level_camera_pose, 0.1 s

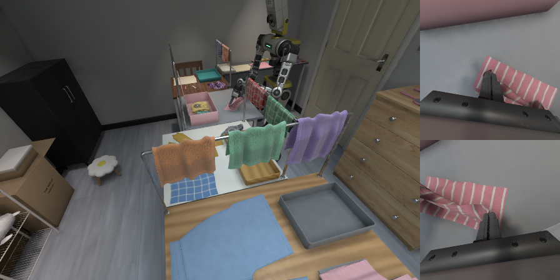R 250 756 1567, -50 87 1, 1 -1 100, 2. L 138 737 1400, -39 92 7, 19 0 98, 1. Base. Camera 1583, -4 64 77, 100 6 0
R563689642450587501501499600002 L534684600461592507519500598001 B500500500

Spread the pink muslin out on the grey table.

R561690642449586502503499600003 L532686601460591508521500598000
